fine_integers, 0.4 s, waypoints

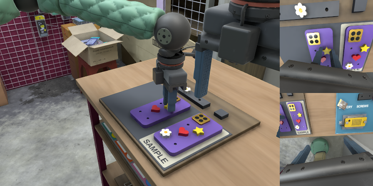R 615 -334 244, 0 0 -100, 0 -100 0, 110. L 767 -73 47, 0 0 -100, -44 -90 0, 26. Camera 352 -451 426, 54 66 -52, 76 -65 -3
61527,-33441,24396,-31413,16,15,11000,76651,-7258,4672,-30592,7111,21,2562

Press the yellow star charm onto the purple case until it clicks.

61487,-33443,24416,-31403,16,14,11000,76616,-7310,3959,-30591,7119,8,0
